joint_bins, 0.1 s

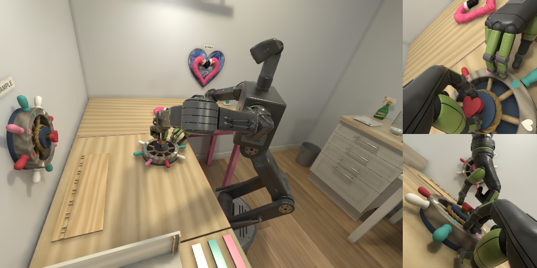R joints 59 38 -101 124 -31 -39 91, 386 59 38, 41 52 -75, 46 59 67, 33, tips 15 24 124, 24 71 126, 6 72 126, -10 41 66, -21 39 60. L joints 119 48 -136 115 101 -23 -5, 441 143 72, 1 -1 -100, -51 86 -1, 30, tips 15 -24 124, 24 -64 125, 7 -72 125, -10 -41 66, -21 -39 60. Torso joints 374. Base. Camera 198 861 609, 6 -85 -52, -98 -16 15

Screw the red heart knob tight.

128 128 128 128 128 128 128 47 128 128 128 128 128 128 128 128 128 128 128 128 128 128 128 125 129 132 126 133 125 119 29 129 121 126 127 132 127 128 132 126 128 128 127 129 128 127 128 128 128 128
